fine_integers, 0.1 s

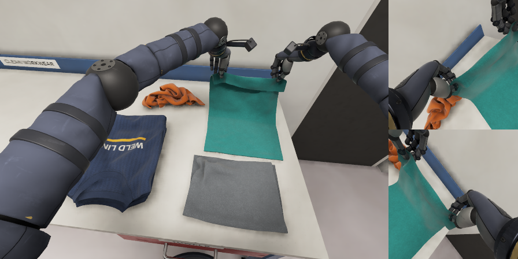R 752 -247 997, 4 2 -100, 93 38 5, 2, tips 14 41 123, 21 58 125, 4 58 125, -13 55 122, -28 56 109. L 754 -37 998, 4 -1 -100, -97 24 -4, 2, tips 16 -43 122, 21 -60 125, 4 -60 124, -12 -55 122, -28 -57 109. Base. Head 6 49. Camera 128 7 1379, 66 7 -75, 10 -100 0
75188,-24723,99727,17377,25844,574,216,1382,4081,12272,2066,5794,12461,392,5801,12453,-1306,5479,12213,-2756,5589,10943,75417,-3743,99810,-19158,24540,-545,231,1649,-4304,12209,2087,-6031,12515,386,-6039,12417,-1229,-5545,12158,-2775,-5745,10939,0,0,0,988,8493

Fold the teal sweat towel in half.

76123,-24750,98899,17376,25798,578,0,1749,5783,11563,2012,4770,12069,424,5267,12234,-1296,5410,12190,-2747,5605,10943,76354,-3767,99085,-19149,24498,-583,0,1690,-5664,11564,2023,-4809,12091,420,-5694,12284,-1231,-5626,12158,-2768,-5788,10941,-12,0,-4,973,8504
